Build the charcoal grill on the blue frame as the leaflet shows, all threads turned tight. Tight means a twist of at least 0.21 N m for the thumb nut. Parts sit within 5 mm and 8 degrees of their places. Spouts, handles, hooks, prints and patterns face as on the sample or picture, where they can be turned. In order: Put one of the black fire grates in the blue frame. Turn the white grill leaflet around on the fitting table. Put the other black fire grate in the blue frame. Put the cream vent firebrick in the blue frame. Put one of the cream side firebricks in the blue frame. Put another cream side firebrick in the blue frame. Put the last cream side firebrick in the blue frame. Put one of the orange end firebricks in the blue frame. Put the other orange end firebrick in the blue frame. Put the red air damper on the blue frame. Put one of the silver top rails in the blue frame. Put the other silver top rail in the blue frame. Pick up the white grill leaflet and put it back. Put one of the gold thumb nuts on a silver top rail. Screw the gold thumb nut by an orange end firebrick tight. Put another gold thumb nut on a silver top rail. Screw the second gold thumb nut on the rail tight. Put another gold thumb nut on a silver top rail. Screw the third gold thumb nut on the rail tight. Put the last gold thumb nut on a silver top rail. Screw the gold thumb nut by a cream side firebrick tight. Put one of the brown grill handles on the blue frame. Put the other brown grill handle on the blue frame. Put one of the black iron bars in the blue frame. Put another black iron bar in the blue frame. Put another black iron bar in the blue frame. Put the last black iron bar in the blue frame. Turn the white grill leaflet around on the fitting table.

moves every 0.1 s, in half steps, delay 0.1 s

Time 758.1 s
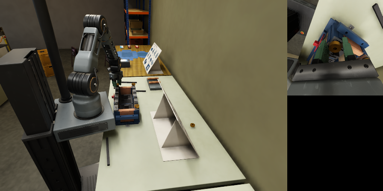C530 R456642520501600500561499579037e443526466

R500498500498390499500
R500498500500390500500
R501500498500390500500
R501500498500390500500
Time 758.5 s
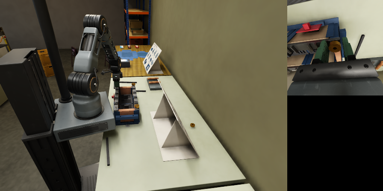C530 R456642520501600500475500597037e443526466

R500500500500394500500
R500500500500406500500
R500500500500424500500
R500500500500456500500
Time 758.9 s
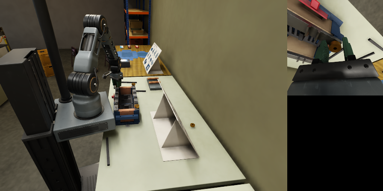C530 R456642520501600500417501556037e443526466

hold
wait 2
R500500500500500500463
hold
hold
